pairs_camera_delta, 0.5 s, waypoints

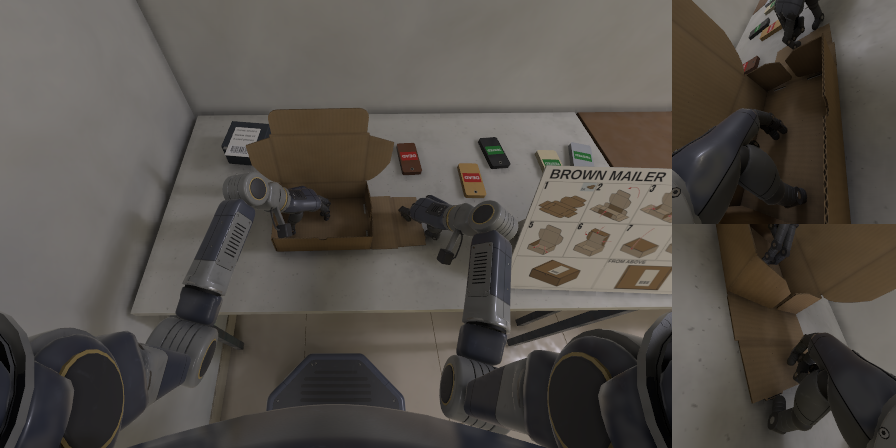R 218 8 786, 5 33 94, -76 -60 25, 29, tips 15 16 107, 16 77 108, 6 44 74, -10 40 66, -22 39 60. L -70 -4 777, 1 50 87, -85 45 -25, 80, tips 15 2 124, 24 -94 126, 6 -92 125, -10 -41 64, -21 -39 58. Base. Head 0 59. Camera 682, 0 -51 -86

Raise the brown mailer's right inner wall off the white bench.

R: position x=-10 y=-14 z=-24 rotation rx=+3.5 ry=-9.8 rz=+6.7 grip=-1 thumb thumb_x=+1 thumb_y=+1 thumb_z=+0 index index_x=+0 index_y=+0 index_z=-1 middle middle_x=+0 middle_y=+0 middle_z=+0 ring ring_x=+0 ring_y=+0 ring_z=-1 little little_x=+0 little_y=+0 little_z=-1 | L: position x=+0 y=+9 z=+8 rotation rx=-0.4 ry=+0.4 rz=-0.1 grip=-1 thumb thumb_x=+1 thumb_y=-2 thumb_z=+1 index index_x=+0 index_y=+0 index_z=+0 middle middle_x=+0 middle_y=-2 middle_z=+1 ring ring_x=+0 ring_y=+0 ring_z=-1 little little_x=+1 little_y=+0 little_z=-1 | base forward=+0 left=+0 turn_left=+0.0 | head pan=+0.1 tilt=+0.0
